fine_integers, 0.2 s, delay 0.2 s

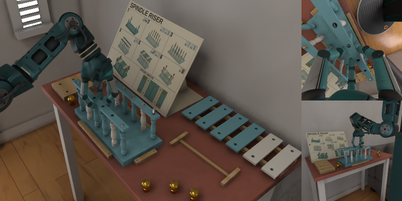R 358 33 145, 0 -2 -100, -64 77 -1, 30, tips 0 -23 153, 20 12 154, -20 12 152. Base. Camera 114 -722 763, 38 69 -62, 88 -48 1
35830,3287,14514,10612,-29542,241,3010,0,-2334,15312,2044,1180,15403,-2002,1156,15243,0,0,0

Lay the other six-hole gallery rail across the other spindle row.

35852,3279,14126,10501,-29642,344,1555,0,-2168,15264,1457,845,15192,-1693,1009,15140,0,0,-1
